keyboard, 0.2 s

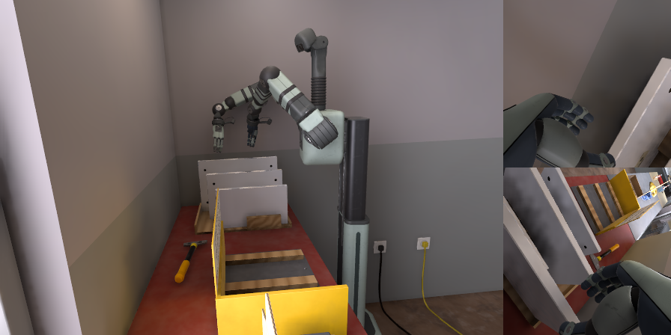R -182 234 1506, -20 95 24, 15 27 -95, 46, tips 12 10 104, 17 69 105, 3 69 105, -11 69 102. L -6 226 1521, -19 97 -16, -2 -17 -99, 45, tips 13 -10 105, 18 -68 105, 3 -69 105, -10 -69 102. Base. Camera 576, -1 22 97, 100 4 0

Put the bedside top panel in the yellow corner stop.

R> d3 f9 s3 x1
